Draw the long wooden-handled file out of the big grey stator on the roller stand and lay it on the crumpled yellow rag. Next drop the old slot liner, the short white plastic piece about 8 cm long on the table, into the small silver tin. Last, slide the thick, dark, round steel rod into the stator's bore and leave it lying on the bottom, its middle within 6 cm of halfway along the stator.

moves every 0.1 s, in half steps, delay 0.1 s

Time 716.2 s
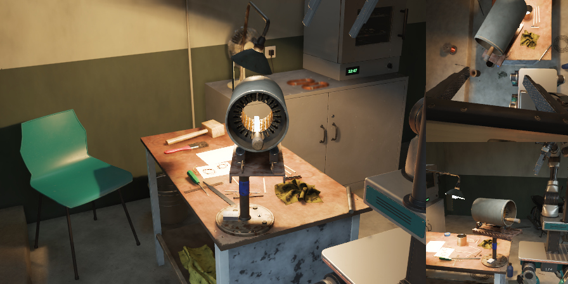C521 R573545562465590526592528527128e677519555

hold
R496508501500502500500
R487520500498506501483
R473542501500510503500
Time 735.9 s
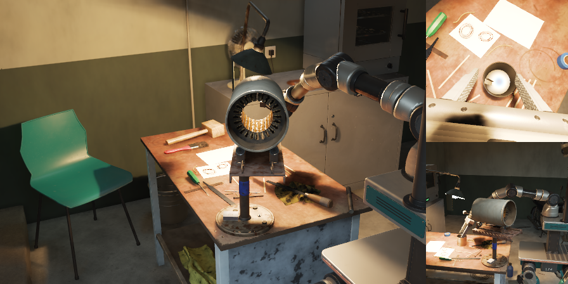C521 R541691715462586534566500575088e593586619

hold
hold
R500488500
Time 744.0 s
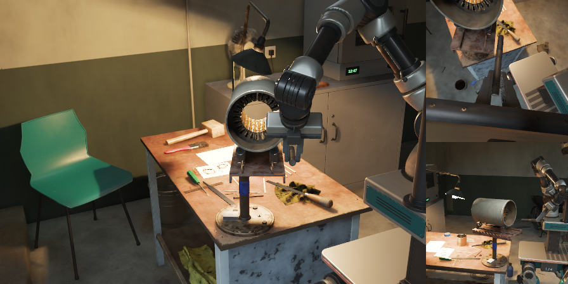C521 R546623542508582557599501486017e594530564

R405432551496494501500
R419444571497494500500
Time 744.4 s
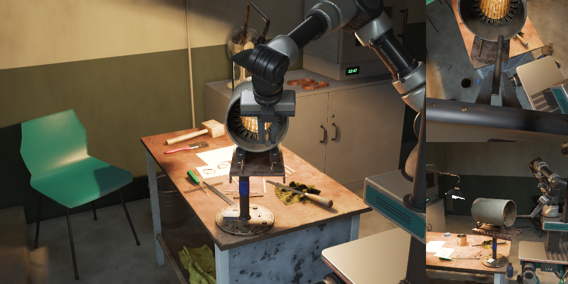C521 R532612550506584554599500489017e592532567

R468480552500498500500
R484488531
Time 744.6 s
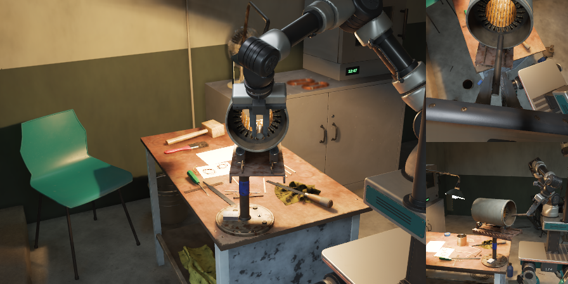C521 R528610555506584554599500490017e592533569

hold
hold
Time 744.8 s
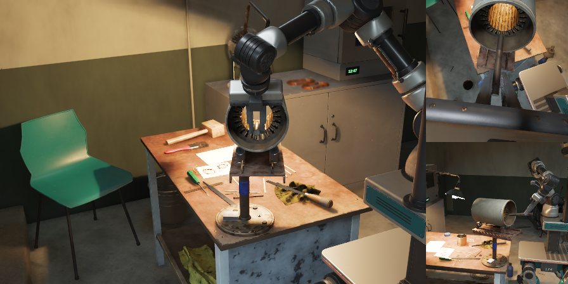C521 R526609558505584553600500490017e593533570

hold
R500498500
hold
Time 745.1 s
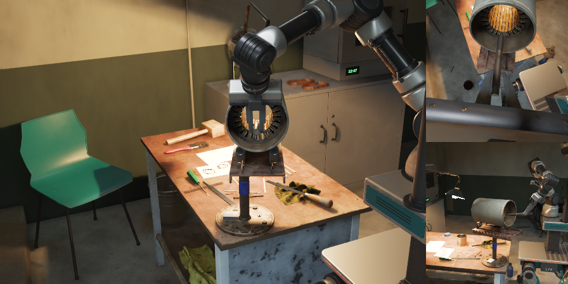C521 R526609558505584554600500490017e593533570

R499500506503500500500
R503504516504500499500
R505510535507500499500
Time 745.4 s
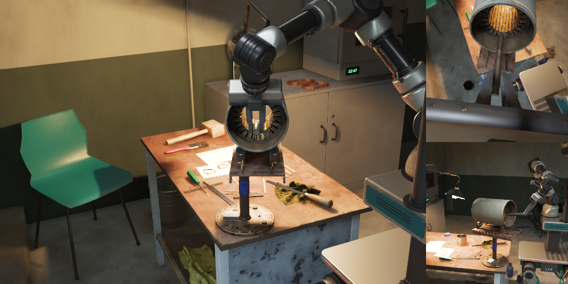C521 R526609558505584554600500490017e593533570

R507516556509500498500e508502522
R508522579512500498500
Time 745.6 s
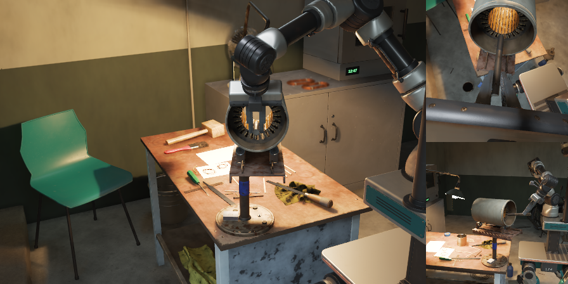C521 R526610561505583555600500490017e593533570

R510528598514500499500
R510532608514500499500
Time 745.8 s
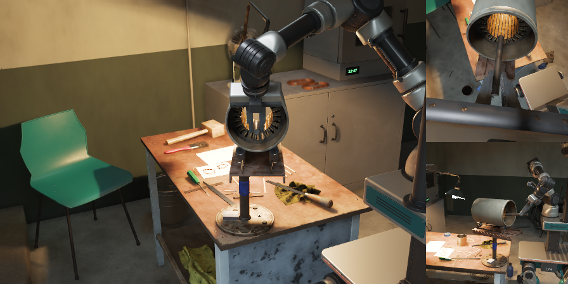C521 R527612568506581558600500490017e594533573

R511532612513500500500
R510532610512500498500
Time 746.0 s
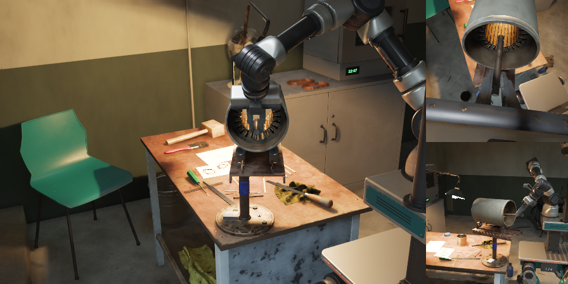C521 R528615577506579561600500491017e596533575

R511532609e519506539
R511530599507502499500e516508539
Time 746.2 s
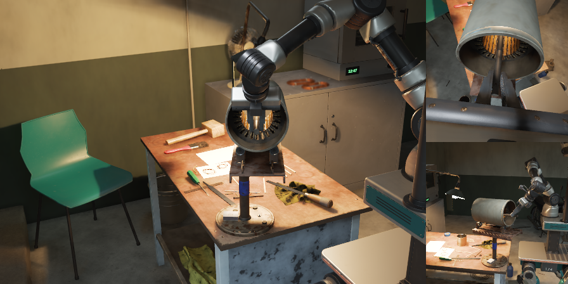C521 R529618586506578563600500491017e598532578

R511530589
R508528573506500501500
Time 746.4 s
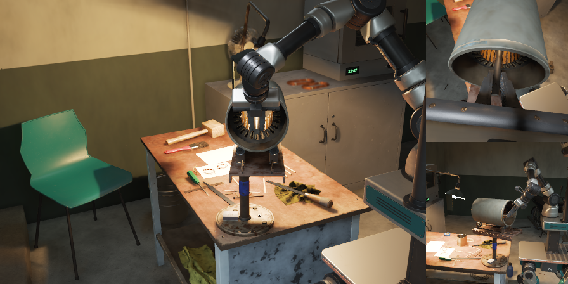C521 R530620594506577564600500490017e599533581

R506526555504500499500
R503522536
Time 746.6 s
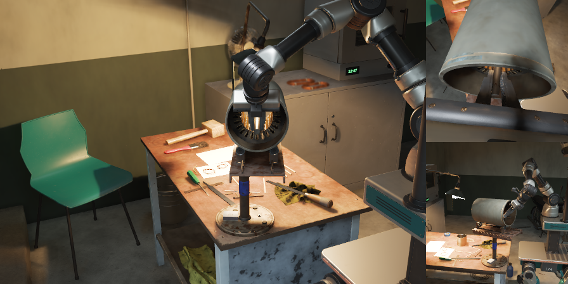C521 R530623600506576565600500490017e600534584

R502516522
R502510512
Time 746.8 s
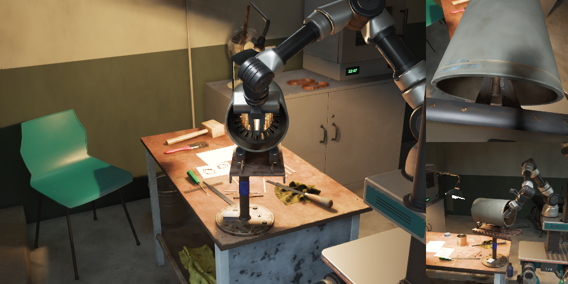C521 R531625603507576565599500490017e601534585

hold
hold
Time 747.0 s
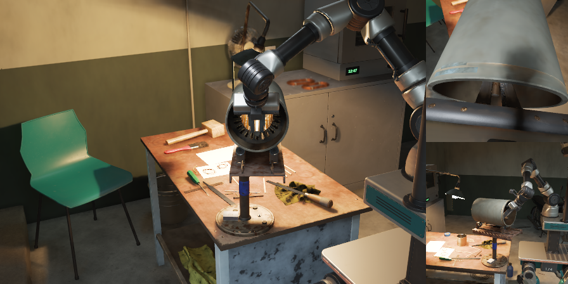C521 R531626604507575565599500490017e600535586

hold
R500502500500500500515
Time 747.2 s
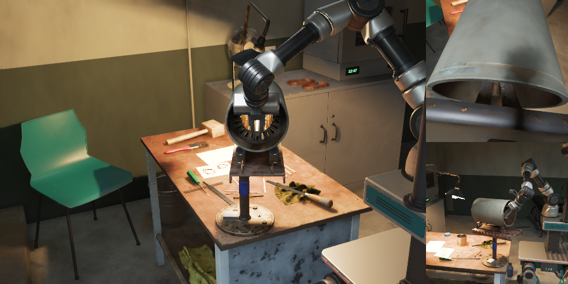C521 R531626604507575565599500490017e600535586

hold
hold
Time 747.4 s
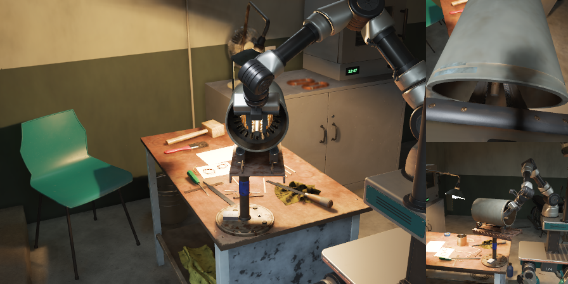C521 R531626604507575565599500490032e600535586

hold
R500498497
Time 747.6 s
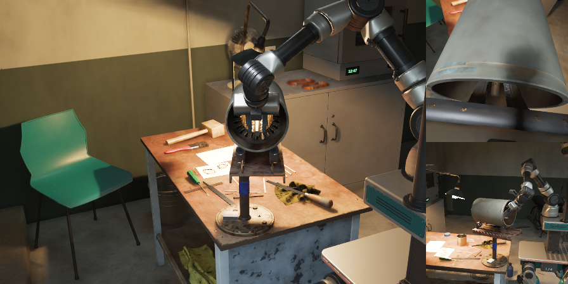C521 R531626604507575565599500490032e600535586

R501494492
R499488480
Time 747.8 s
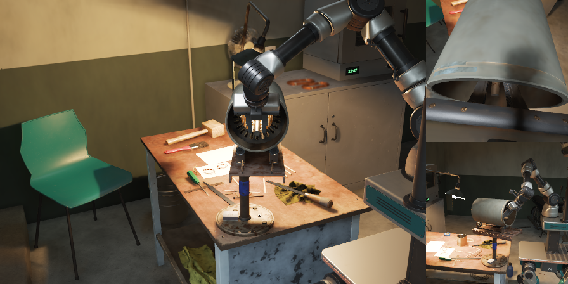C521 R531626604507575565599500490032e600535586

R497482464
R493474444
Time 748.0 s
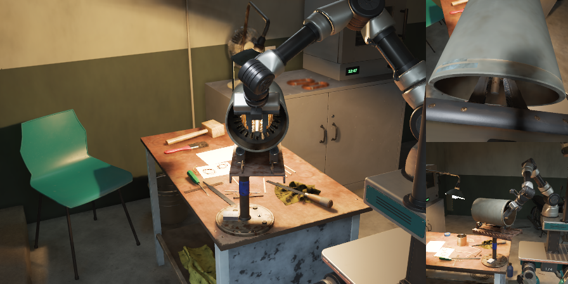C521 R531625602507575565599500490032e600534585

R491470422
R490468402e477500465
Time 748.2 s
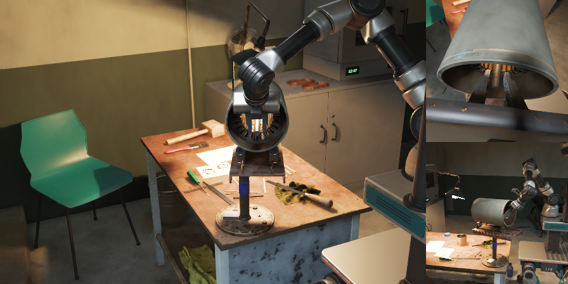C521 R530623598507575565600500490032e600534583

R489470385e467504460
R491472381e465506457
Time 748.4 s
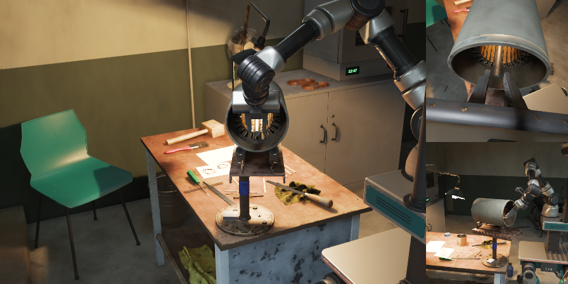C521 R529620590506575565600500490032e598533580

R490474387e463506455
R493480405
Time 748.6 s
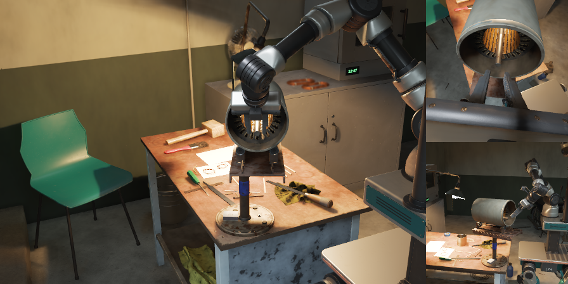C521 R528618580506575565600500490032e595534577

R494484430
R496490454
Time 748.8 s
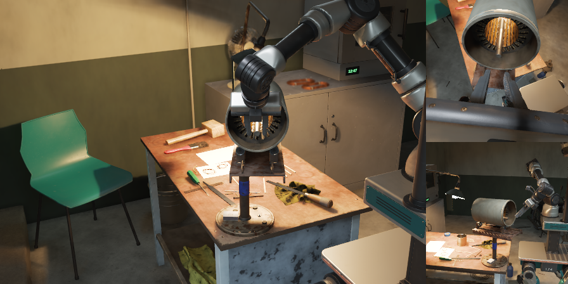C521 R528616572507575566600500490032e592535573

hold
hold
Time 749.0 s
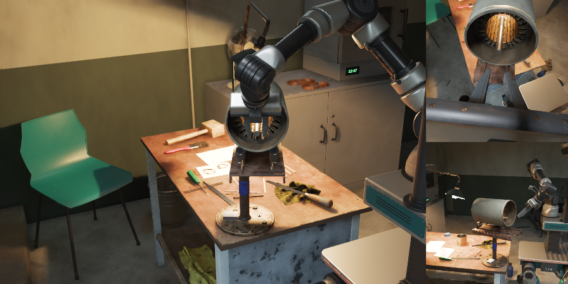C521 R527615568507575566599500490032e591535571

hold
hold
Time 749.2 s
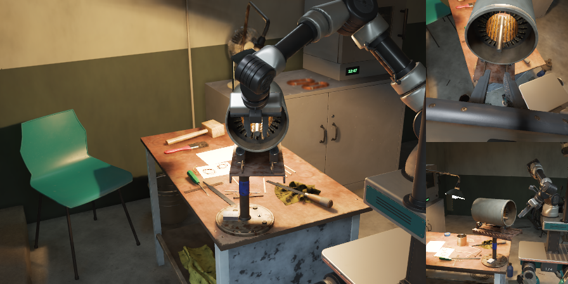C521 R527615568507575565599500490032e590535571

hold
hold
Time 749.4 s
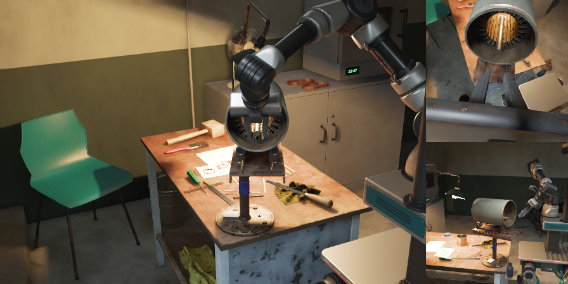C521 R527615568507575565599500490032e590535571

hold
hold
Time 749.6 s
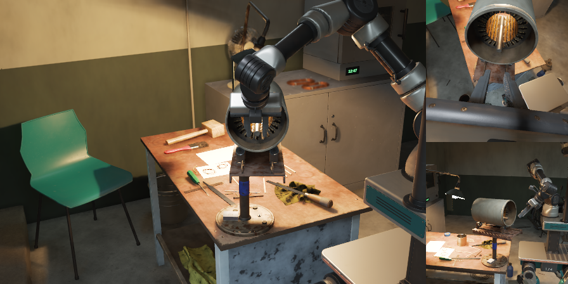C521 R527615568507575565599500490032e590535571

hold
hold
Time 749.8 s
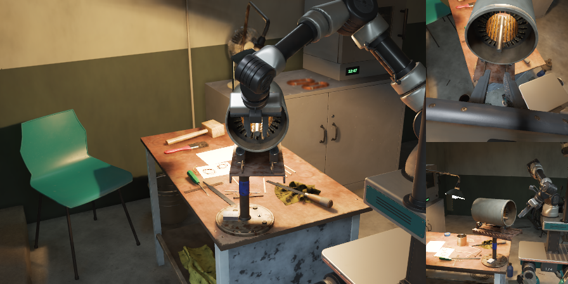C521 R527615568507575565599500490032e590535571

done
